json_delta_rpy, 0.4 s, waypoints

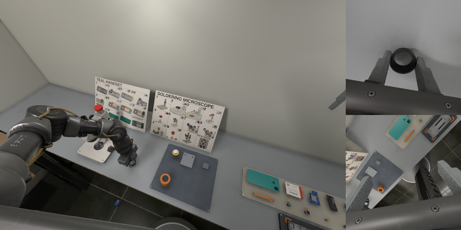R 391 -409 1371, 0 0 -100, -77 -64 0, 110. L 441 283 834, 0 0 -100, 97 -22 0, 40. Base. Head 7 48. Camera 128 9 1627, 66 8 -75, 12 -99 0

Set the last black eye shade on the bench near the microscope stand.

{"right": {"position": {"x": -0.2, "y": 0.2, "z": -0.5}}, "left": {"position": {"x": 0.2, "y": 0.5, "z": -5.3}, "rotation": {"roll": 0.1, "pitch": -0.1, "yaw": 0.0}, "grip": 0.28}, "base": {"forward": -0.1, "left": 0.0, "turn_left": 0.0}}
